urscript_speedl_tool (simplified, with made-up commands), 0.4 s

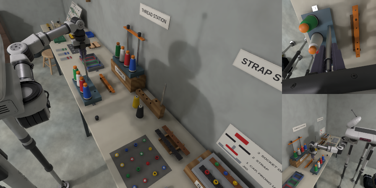R -366 577 1014, 0 100 0, 84 0 54, 13. Base. Camera 830, 5 67 74, 100 -8 0

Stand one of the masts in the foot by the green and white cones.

speedl(in_tool([-0.002, -0.001, 0.028, 0.00, 0.00, 0.00]), a=5)
rq_move(255)
set_base([0.000, 0.000, 0.000])
